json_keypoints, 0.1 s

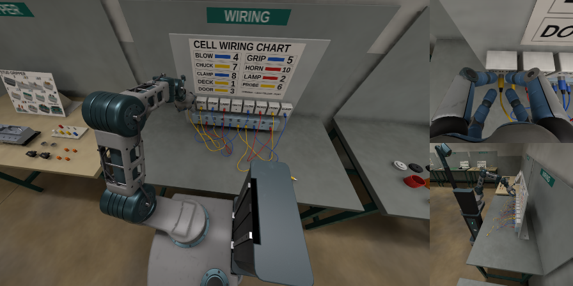R 185 -580 220, 1 -62 -79, -72 54 -44, 30, tips 0 -24 157, 24 0 158, 0 25 158, -26 0 158. Base. Head -83 52. Camera -51 88 736, 7 -62 -78, -99 -12 0
{"arm": {"points": [183.2, -505.7, 314.0, 202.9, -593.5, 230.8, 166.7, -566.5, 208.8], "thumb": [0.0, -24.3, 157.3], "index": [23.6, 0.0, 157.6], "middle": [0.0, 25.0, 158.0], "ring": [-26.0, 0.0, 157.8]}, "base": [0.0, 0.0, 0.000], "head": [-1.450, 0.901]}

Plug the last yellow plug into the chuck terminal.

{"arm": {"points": [173.5, -487.3, 331.8, 191.7, -573.9, 246.7, 156.5, -543.9, 224.3], "thumb": [0.0, -25.3, 157.3], "index": [24.6, 0.0, 157.6], "middle": [0.0, 25.0, 156.8], "ring": [-25.0, 0.0, 157.8]}}
